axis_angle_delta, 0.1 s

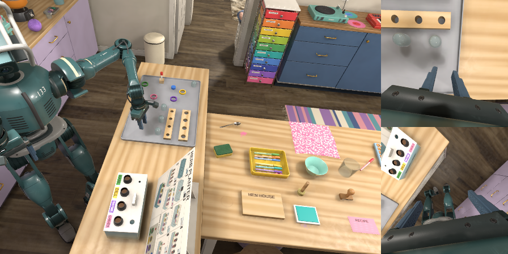R 383 -165 378, 0 0 -100, 0 -100 0, 110. L 293 407 89, 10 4 -99, 42 -91 1, 35. Base. Camera 1055 -180 1084, -42 55 -72, 74 66 7

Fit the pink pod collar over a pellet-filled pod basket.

right position: 0.0 0.0 0.0
left position: -3.0 4.2 -0.7; rotation: 0.06 -0.08 0.99 7.0
base: 0.0 0.0 0.0
